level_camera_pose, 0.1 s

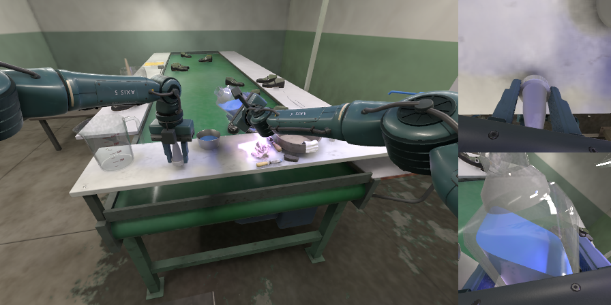R 30 243 651, -31 15 94, 59 -75 31, 82. L -156 343 480, 0 100 1, 100 0 -4, 38. Camera 375, 0 56 83, 100 0 0
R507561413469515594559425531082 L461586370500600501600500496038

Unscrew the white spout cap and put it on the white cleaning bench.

R507561414470514594556423529076 L461587370500600501600500496032
